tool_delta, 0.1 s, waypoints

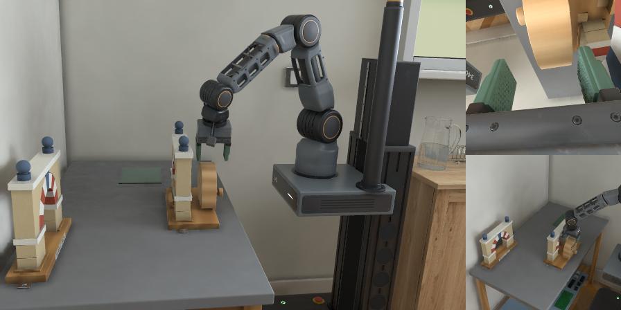R -46 333 1270, -4 97 24, -99 0 -16, 70. Base. Camera 510, 1 25 97, 100 -5 0

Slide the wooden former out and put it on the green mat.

R500506507499500499500 B500500500
